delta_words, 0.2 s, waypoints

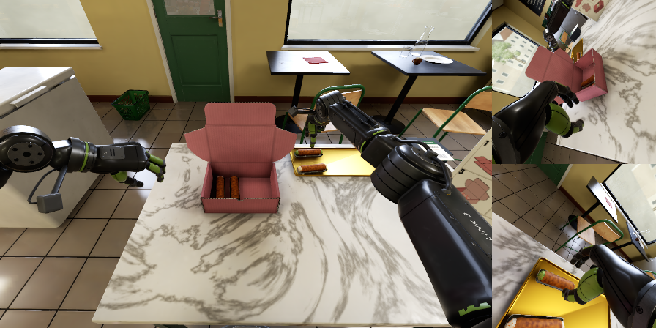R 258 465 631, 10 99 -2, 8 1 100, 55, tips 14 12 125, 24 82 125, 6 82 125, -10 40 66, -22 39 60. L -246 373 333, 5 95 31, -91 17 -37, 34, tips 15 -22 125, 24 -71 126, 6 -71 125, -10 -40 66, -22 -39 60. Base. Camera 548, 0 69 72, 100 0 0

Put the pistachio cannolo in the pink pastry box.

R left 1 down 1 tipaway 0 open 1t500499500i500500500m500500500r500500499l500500500 L right 1 up 1 near 1 tipaway 0 close 1t500500500r500500500l500500500 B500500500
